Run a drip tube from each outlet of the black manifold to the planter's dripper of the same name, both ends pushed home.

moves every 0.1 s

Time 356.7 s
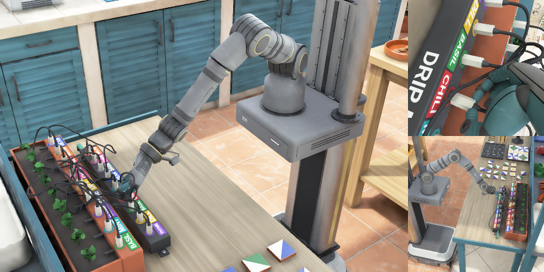C533 R444694484425566507491500400002t513528590i518548592m505537561e530606531

R500511501t504519489i503482488
R500513502501500500500m500500497
R499513502t506518490
R499514502m500500497
Rt506517491i504483489
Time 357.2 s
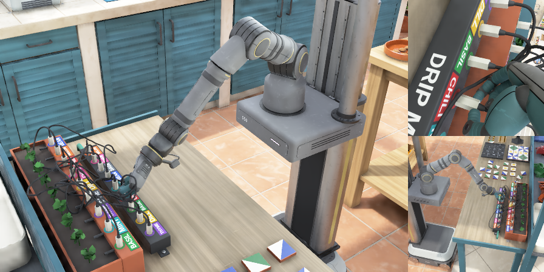C533 R444696484424565507491500400001t511529589i515548592m505537557e530607530

Rm500500498
Rt506516492m500500498
Rm500500498
Rm500500498
Rm500501498
R500506502t505514493i503484490m500500499
R500502501t504506497i501494495m500500503
R502498501t503496502i499505499m500498507
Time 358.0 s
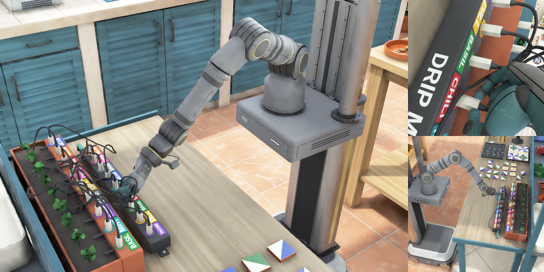C533 R444696484424565506491499400002t511529589i515548592m506537553e529608530

R507493500t503492502i499509500
R514487499t503495502i499507501m500500506
R522480498t501491500i499511500m500501505
R530475497t499489500i498516499m500501503
R537471496t498486502i498523501
